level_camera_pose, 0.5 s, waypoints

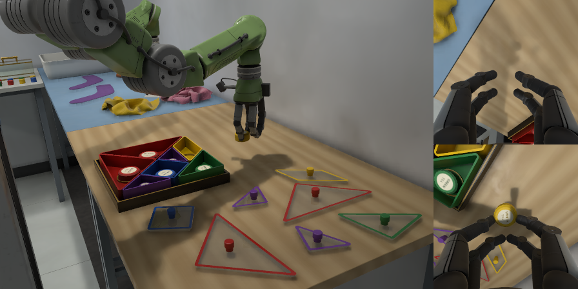R 73 353 977, 1 100 0, 39 -1 92, 32, tips 18 -24 147, 18 25 146, -18 8 142, -18 -8 142. L -230 309 1349, 0 100 0, 91 0 -40, 30, tips 18 23 146, 18 -23 146, -18 -23 147, -18 23 147. Base. Camera 444, -2 36 93, 100 5 0
R518588494501600500539499592032t500500500i500500500m500500500r500500500 L442577587500600500591500460030t500500500i500500500m500500500r500500500 B500500500

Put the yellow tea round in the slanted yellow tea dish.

R486589503500600500463500593018t500509497i500487497m500503501r500498501 L442577587500600500591500459030
